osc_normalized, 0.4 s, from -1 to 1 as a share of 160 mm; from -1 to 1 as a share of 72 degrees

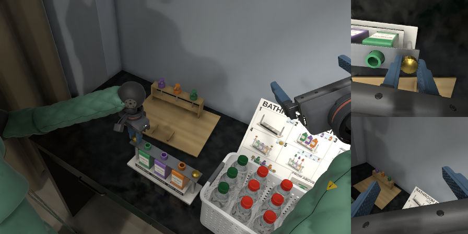R 582 -510 630, 71 67 -21, 68 -59 43, 110. L 535 -65 140, 0 0 -100, -1 100 0, 27. Base. Camera 129 -574 896, 55 44 -71, 66 -75 5

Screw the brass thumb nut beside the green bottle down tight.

[0.000, 0.000, 0.000, 0.000, 0.000, 0.000, -1.00, 0.000, -0.009, -0.001, 0.000, -0.003, -0.682, 1.00, 0.000, 0.000, 0.000]
